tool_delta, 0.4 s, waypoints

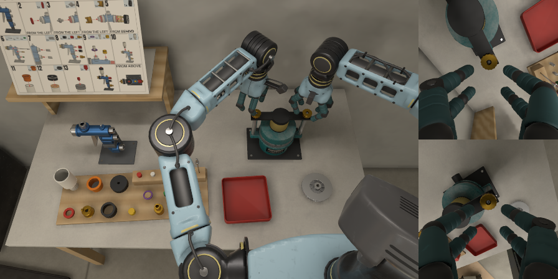R 258 794 542, 0 100 0, 86 0 -51, 36, tips 19 -27 131, 19 26 131, -19 26 131, -19 -26 131. L 96 793 571, 0 100 0, -49 0 -87, 40, tips 19 28 131, 19 -28 131, -19 -28 131, -19 27 131. Base. Camera 1032, -4 87 49, 100 4 0

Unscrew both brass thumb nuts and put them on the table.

R499501508500500498504t500498500i500502501m500502501r500498501 L500501507500500502501t500500500i500500500m500500500r500500500 B500500500
